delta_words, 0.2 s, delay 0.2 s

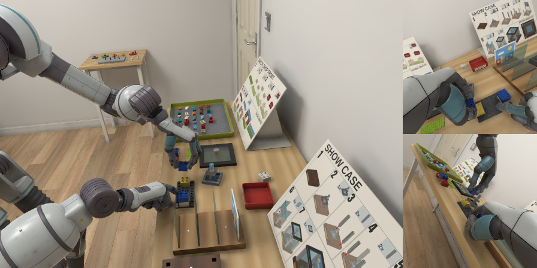R -177 691 658, 26 96 9, 74 -26 61, 0, tips 45 95 117, 40 136 149, 7 50 80. L -114 600 800, -6 98 -20, -100 -6 -3, 25, tips 22 -35 153, 31 -80 155, 6 -82 154. Camera 690, -4 52 85, 100 8 0

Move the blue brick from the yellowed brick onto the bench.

R left 2 down 16 near 2 tipnear 3 tipleft 3t500500500i499485505m500500500 L left 18 down 54 away 53 ccw 1 tipright 7 close 15t505468488i499522492m500511496
